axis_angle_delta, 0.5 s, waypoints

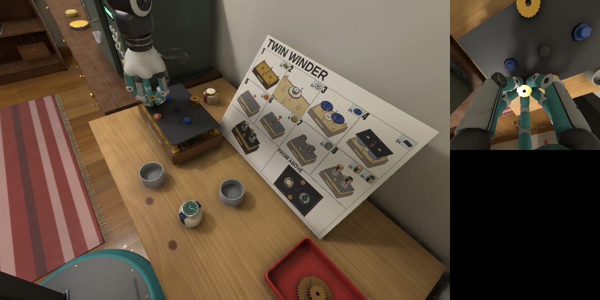R 468 322 102, 0 1 -100, -95 -32 0, 20, tips 0 -19 146, 17 -6 146, 10 13 146, -11 15 146, -18 -6 146. Camera 396 -240 505, 33 57 -76, 89 -45 5

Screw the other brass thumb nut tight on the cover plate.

position: -0.5 -5.1 1.5; gripper: 0.5; thumb: 0.0 0.5 -0.3; index: -0.9 0.3 -0.5; middle: -0.5 -0.7 -0.4; ring: 0.6 -0.7 -0.5; little: 0.8 0.3 -0.5
